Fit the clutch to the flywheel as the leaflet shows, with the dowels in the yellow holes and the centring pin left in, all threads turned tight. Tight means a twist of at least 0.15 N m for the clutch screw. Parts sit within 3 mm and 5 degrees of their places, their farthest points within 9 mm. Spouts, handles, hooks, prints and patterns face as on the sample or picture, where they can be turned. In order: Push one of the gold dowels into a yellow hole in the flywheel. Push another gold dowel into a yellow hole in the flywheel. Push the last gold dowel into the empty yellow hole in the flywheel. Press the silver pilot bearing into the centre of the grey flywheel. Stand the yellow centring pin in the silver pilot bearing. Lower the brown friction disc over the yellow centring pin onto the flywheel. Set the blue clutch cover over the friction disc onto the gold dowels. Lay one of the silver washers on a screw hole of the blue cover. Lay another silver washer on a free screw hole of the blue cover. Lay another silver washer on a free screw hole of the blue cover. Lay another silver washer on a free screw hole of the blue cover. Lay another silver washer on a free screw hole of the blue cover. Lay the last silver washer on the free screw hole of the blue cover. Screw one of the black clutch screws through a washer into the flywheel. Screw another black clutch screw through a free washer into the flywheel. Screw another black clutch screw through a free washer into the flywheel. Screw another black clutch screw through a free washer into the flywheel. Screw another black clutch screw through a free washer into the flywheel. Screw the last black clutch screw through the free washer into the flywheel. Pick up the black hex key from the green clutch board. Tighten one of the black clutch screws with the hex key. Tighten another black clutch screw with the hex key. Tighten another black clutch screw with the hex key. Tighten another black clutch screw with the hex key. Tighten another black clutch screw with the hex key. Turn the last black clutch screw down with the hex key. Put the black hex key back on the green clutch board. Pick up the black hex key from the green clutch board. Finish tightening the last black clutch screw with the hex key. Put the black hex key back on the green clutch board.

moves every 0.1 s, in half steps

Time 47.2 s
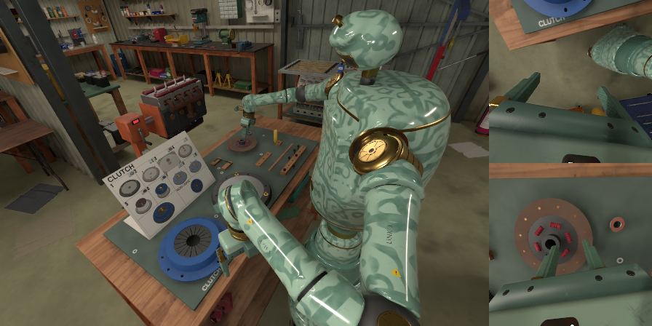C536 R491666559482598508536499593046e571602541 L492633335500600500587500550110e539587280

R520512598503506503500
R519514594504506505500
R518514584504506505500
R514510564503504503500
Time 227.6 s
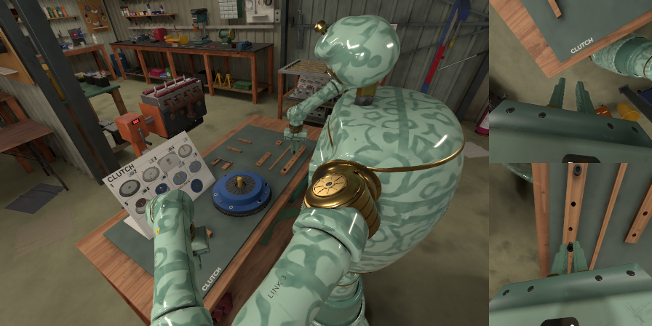C536 R555666505501600501403501524011e616573506 L457633332499600501597500523021e485581264

R440476432500504500500
R432478429
R426482424500502500500
R424484423
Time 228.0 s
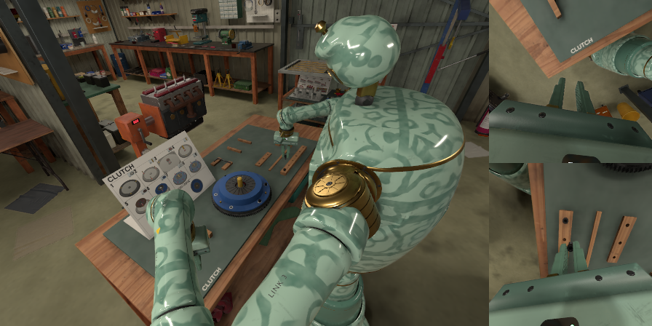C536 R539661487501600501404501527011e612602501 L457633332499600501597500523021e485581265

R427484423501502502500
R430484423500502503500e408558484
R430486423498502501500e404548482
R430490426500504500500e400534480
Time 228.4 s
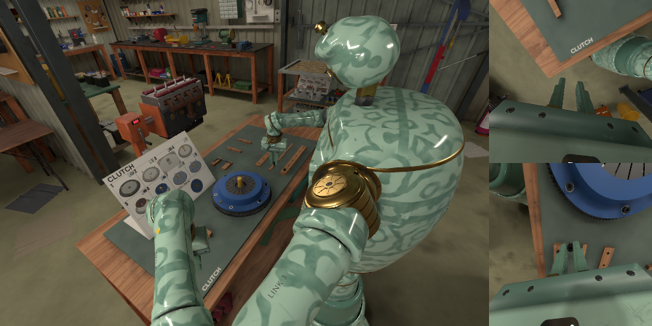C536 R523659470501600501404500529011e591616498 L457633332499600501597501523021e485582264

R430490426500504500500e398524476
R430492423e402518470
R430494423498502501500e404512463
R430494423498504501500e407508458
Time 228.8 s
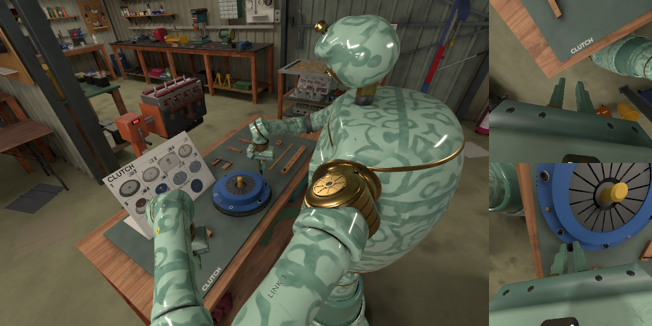C536 R507657454501600501405501531011e568619491 L457633332499600501597501523021e485581264

R431496425e410506453
R431498425498502501500e415506446
R430498423498504501500e420504439
R431500425e426504431
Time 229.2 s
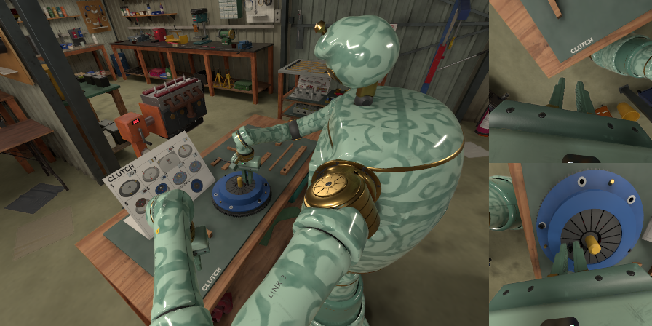C536 R491657437501600501406501533011e548620480 L457633332499600501597500523021e485581264

R431502425500502503500e433502426
R434504425500502503500e440502422
R442510434e452504425
R453520448498502501500e470508436
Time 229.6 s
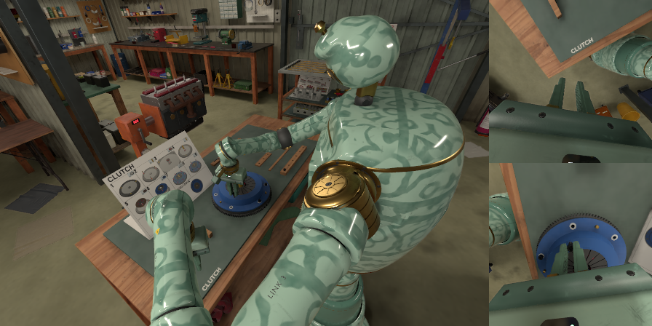C536 R477659422501600501406501534011e535620463 L457633332499600501597500523021e485581264

R471528469e490514454
R488532486498502501500
R497522497
hold
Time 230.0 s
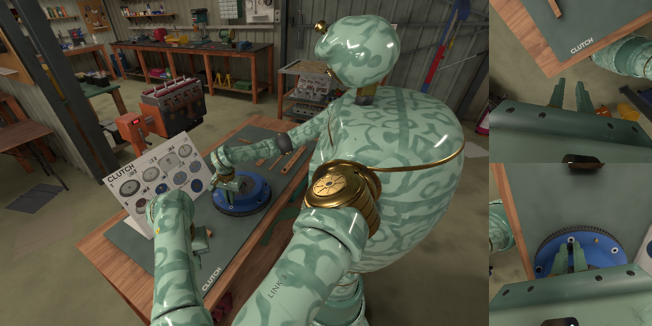C536 R474664419501600501406500535011e533622456 L457633332499600501597500523021e485581264

hold
hold
R501508502500500497500
R501514502
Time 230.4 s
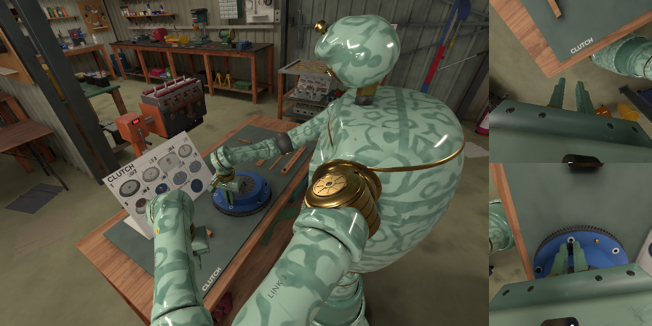C536 R474665419501600501406501535011e533623456 L457633332499600501597500523021e485581264

R501514502500500497500
R501512502
R500510500
R500506500
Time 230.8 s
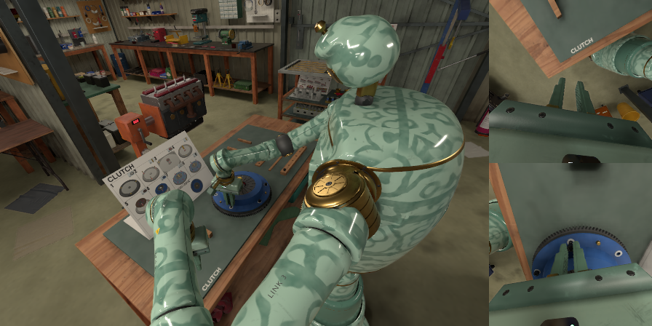C536 R474668419503600501406502535011e534623455 L457633332499600501597500523021e485581264

R500506500
R500508500
R502510499
R502510499
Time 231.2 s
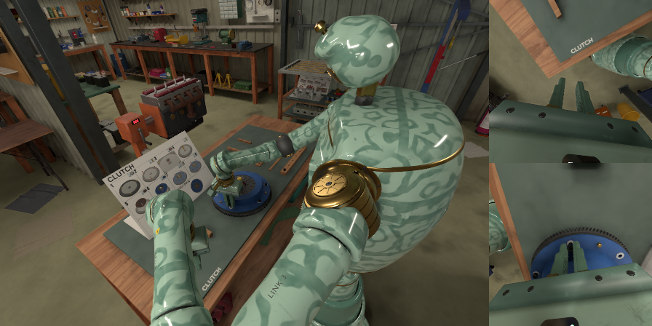C536 R474670419503600501407502535011e534624454 L457633332499600501597500523021e485581264

R500508500
R501504502
hold
hold
R500502500500500500510
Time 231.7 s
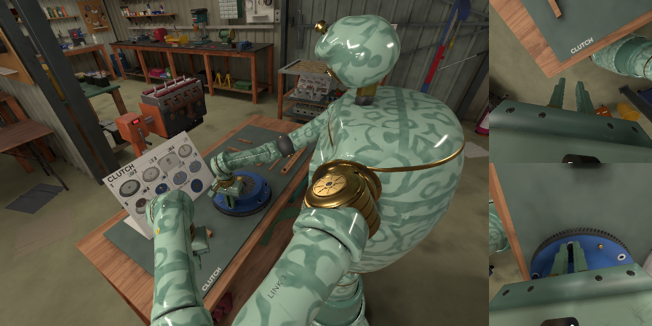C536 R474671419503600501406502535011e534625454 L457633332499600501597500523021e486581264

hold
R493500495
R483496483501500504500
R486496478500500506500
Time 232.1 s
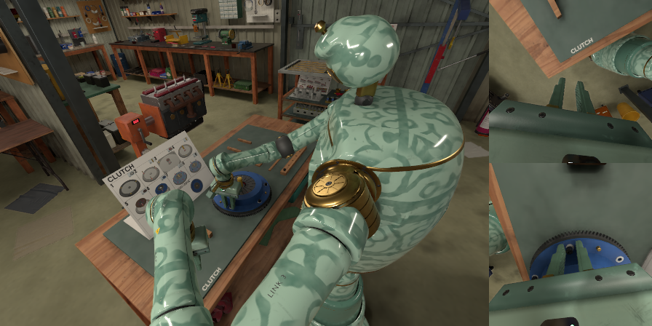C536 R473671418503600501406502535021e533624452 L457633332499600501597500523021e485581264

R503496485500500503492
R518498503
R526500525
R519500531
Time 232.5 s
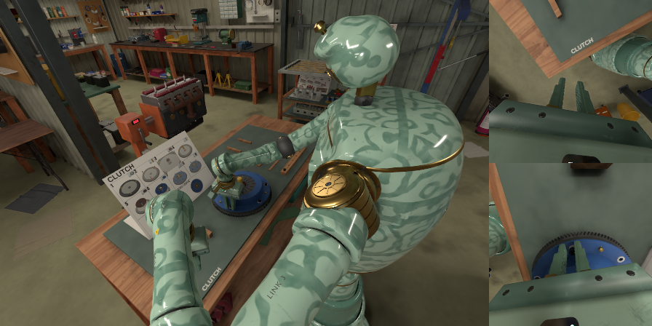C536 R474671418500600501406499535016e535625454 L456633332499600501597500523021e486581264

R505502522
R490502501
R478500474
R481498469
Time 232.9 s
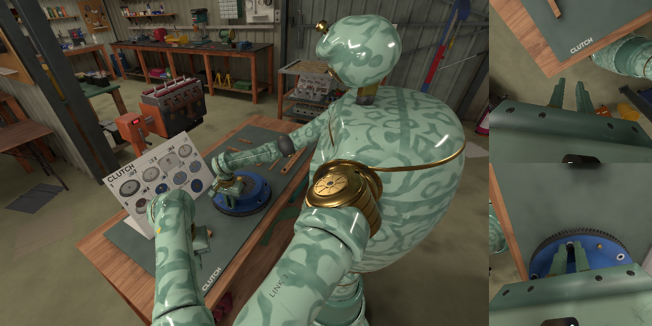C536 R474671418501600501406501535016e534624453 L457633332499600501597501523021e486581264

R496498480
R513498502
R526500525e523516525
R519498531
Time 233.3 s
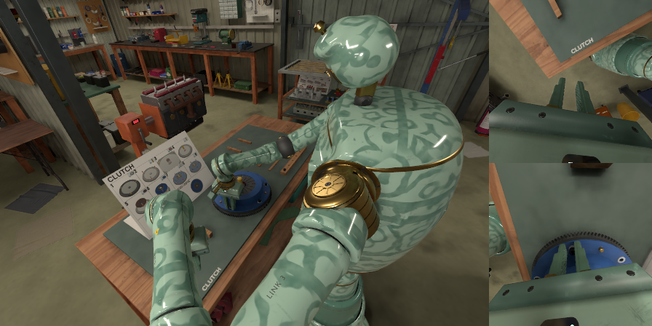C536 R474671418500600501406500535016e535626454 L456633332499600501597500523021e485581264

R504500520
R490500498
R478498474
R481500469
